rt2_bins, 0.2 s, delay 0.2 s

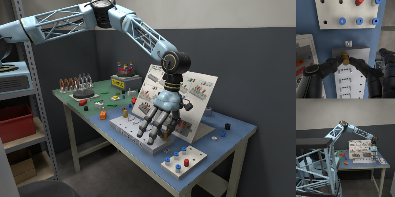R 570 -522 63, -15 0 -99, -99 -3 15, 13, tips 0 -20 175, 30 95 176, 0 16 177, -30 101 174. Base. Camera 150 -1007 443, 54 77 -35, 82 -57 0

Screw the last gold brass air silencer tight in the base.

0 128 128 128 128 128 94 255 128 128 128 128 128 128 128 128 128 128 128 128 128 128 128
